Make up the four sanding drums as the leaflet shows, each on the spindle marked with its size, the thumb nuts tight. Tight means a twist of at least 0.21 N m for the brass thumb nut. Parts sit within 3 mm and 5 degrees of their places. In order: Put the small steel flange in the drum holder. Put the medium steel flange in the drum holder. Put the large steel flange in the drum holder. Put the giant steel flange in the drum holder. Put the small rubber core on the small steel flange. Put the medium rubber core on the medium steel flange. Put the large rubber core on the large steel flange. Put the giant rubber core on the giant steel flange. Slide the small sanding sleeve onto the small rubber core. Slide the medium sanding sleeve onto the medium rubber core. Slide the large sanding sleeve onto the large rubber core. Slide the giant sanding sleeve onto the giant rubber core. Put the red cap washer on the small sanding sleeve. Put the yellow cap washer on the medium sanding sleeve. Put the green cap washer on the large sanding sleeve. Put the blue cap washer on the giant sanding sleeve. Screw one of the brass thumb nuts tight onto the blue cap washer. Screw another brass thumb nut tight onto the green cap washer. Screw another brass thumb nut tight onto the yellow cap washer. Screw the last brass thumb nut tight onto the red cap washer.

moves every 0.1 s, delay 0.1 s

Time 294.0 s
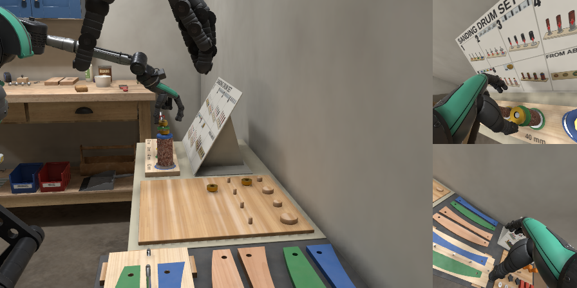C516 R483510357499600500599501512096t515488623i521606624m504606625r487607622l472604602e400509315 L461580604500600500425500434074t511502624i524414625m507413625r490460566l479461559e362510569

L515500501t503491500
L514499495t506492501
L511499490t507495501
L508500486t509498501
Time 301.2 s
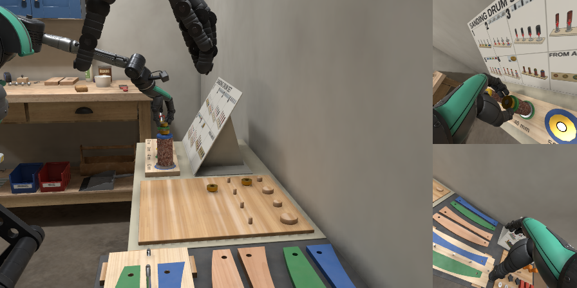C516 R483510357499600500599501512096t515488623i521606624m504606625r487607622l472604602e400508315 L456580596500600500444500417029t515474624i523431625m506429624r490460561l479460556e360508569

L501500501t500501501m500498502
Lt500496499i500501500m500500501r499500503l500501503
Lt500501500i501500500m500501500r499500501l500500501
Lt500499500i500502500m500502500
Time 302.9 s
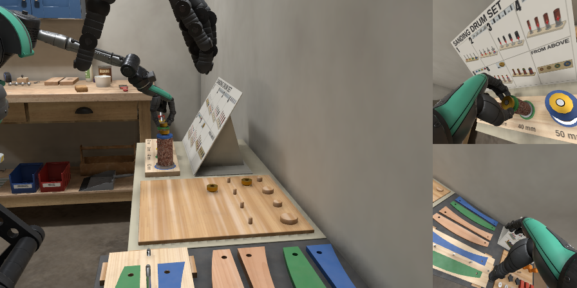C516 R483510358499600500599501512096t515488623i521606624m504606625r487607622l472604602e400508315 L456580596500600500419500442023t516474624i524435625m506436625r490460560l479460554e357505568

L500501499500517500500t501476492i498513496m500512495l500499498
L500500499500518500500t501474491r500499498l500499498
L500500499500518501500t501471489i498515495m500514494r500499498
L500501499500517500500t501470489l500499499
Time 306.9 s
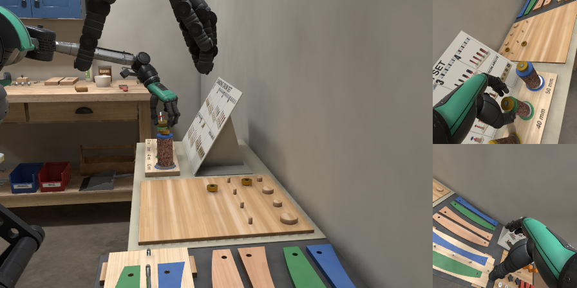C516 R483510358499600500599501512096t515488623i521606624m504606625r487607622l472604602e400508315 L457581595500600500414500550043t516482624i524425625m506424625r490459562l479460557e367515570

L502478497500499500500t499498500
L510475486500497500500t500497500i500501500m500502500
L519479471500495500500t500501500
L527490460500494500500
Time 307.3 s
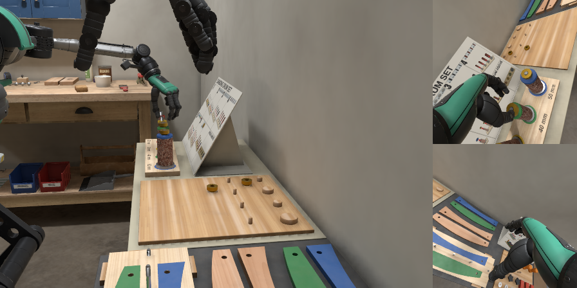C516 R483510358499600500599501512096t515488623i521606624m504606625r487607622l472604602e400508315 L459573592500600500412500548037t515479624i524426625m506426625r490460566l479461559e366513569

L531501456500493500500
L532510455500492500500
L531513455501491500500
L530515455501491500500
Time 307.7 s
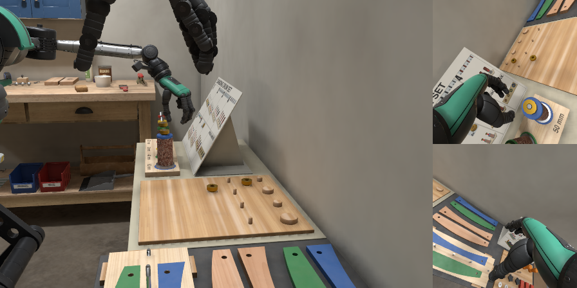C516 R483510357499600500599501512096t515488623i521606624m504606625r487607622l472604602e400508315 L470573576500600500408500540038t515480624i524427625m506427625r490460566l479461559e368515570

L530515455500491499500
L529516455500490499500
L529516455500490499500
L528516454500491499500e528515494
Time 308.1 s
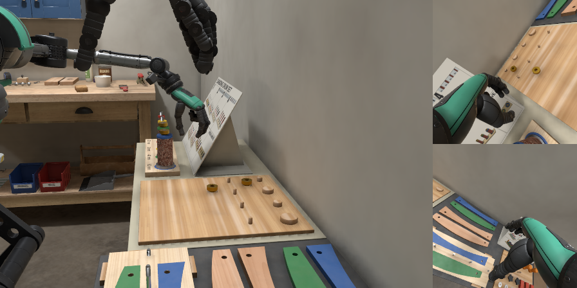C516 R483510358499600500599501512096t515488623i521606624m504606625r487607622l472604602e400508315 L484581555499600500403499526038t515480624i524427625m506427625r490460566l479461559e376521569

L526516453500491499500
L523516452501491499500
L521518452501492500500
L518525458500493500500
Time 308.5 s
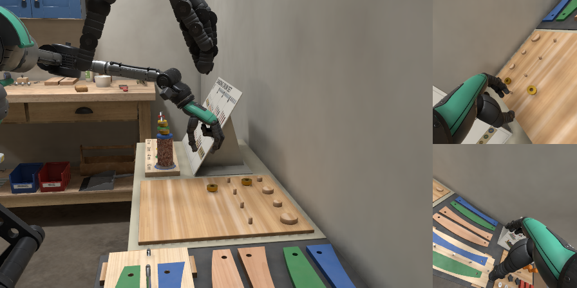C516 R483510358499600499599501512096t515488623i521606624m504606625r487607622l472604602e400508315 L494588536500600500401500514038t515480624i524427625m506427625r490460566l479461559e388527566

L515533465500494499500
L508535478500495499500
L503531490
L500520499
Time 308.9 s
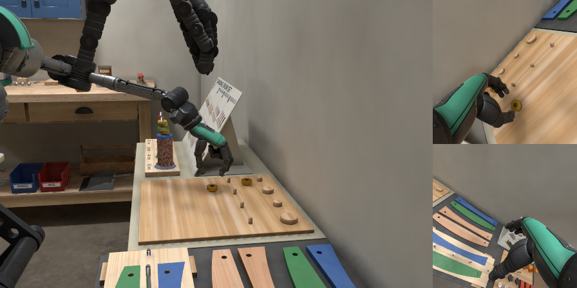C516 R483510357499600500599501512096t515488623i521606624m504606625r487607622l472604602e400508315 L499600523500600500400500506038t515480624i524427625m506427625r490460566l479461559e398536560

L500508500
hold
hold
L500506500500499500500
L501513500
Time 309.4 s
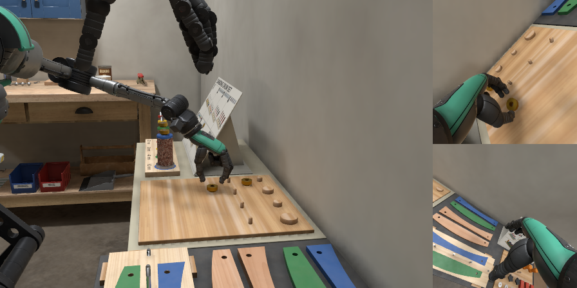C516 R483510358499600500599501512096t515488623i521606624m504606625r487607622l472604602e400508315 L499604523500600500400500506038t515480624i524427625m506427625r490460566l479461559e399538559

L501515500
L501511500t500497500i500502500m500503500e502501499
L499507500t500495500i500504500m500505500
L499503500t500495500
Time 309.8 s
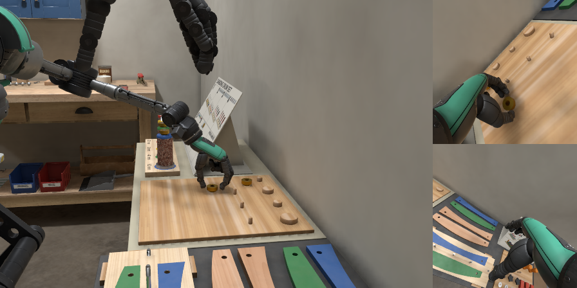C516 R483510358499600500599501512096t515488623i521606624m504606625r487607622l472604602e400508315 L499609523500600500400500505038t515480624i524427625m506427625r490460566l479461559e399540558

L500501500t500495500i500504500m500505500
L500501500t500501500i500504500m500505500
Li500504500m500505500
Lt500501500i500504500m500499500
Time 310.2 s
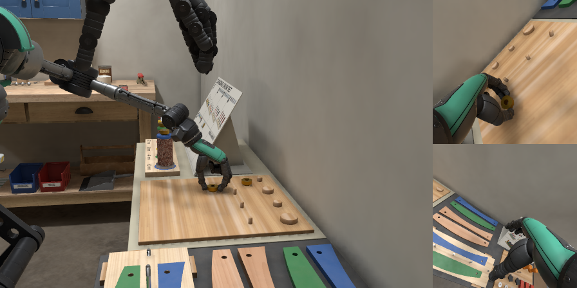C516 R483510358499600500599501512096t515488623i521606624m504606625r487607622l472604602e400509315 L499610523500600500400500505028t515475625i524432625m506433625r490460566l479461559e400540558

Li500504500
Li500504500
Lt500494499i500501500m500504499r500500499
Lt501489498i499503499m500507498r500500497l500500497
